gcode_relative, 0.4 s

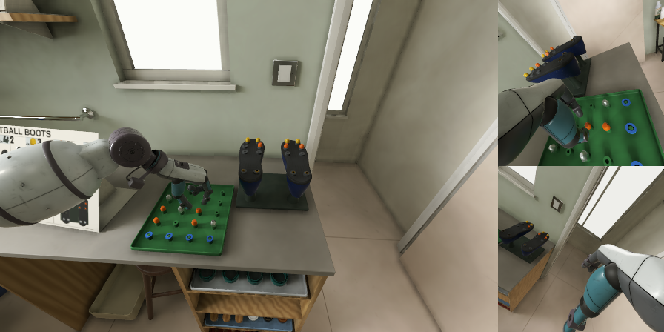R 469 -433 469, 0 0 -100, 100 0 0, 119, tips 21 -14 152, 30 130 154, 6 130 155. L 663 194 62, 1 -1 -100, -48 88 -1, 15, tips 21 -33 153, 23 -83 155, 9 -54 93. Base. Head 3 36. Camera 243 5 514, 81 4 -59, 5 -100 0

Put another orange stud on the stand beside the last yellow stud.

T2 G91 G1 X1.1 Y-1.2 Z-17.0 A0.0 B0.0 C0.0 S7.6
T2 M100 (thumb) 0.5 -4.2 -1.4
T2 M100 (index) 0.6 4.8 -1.0
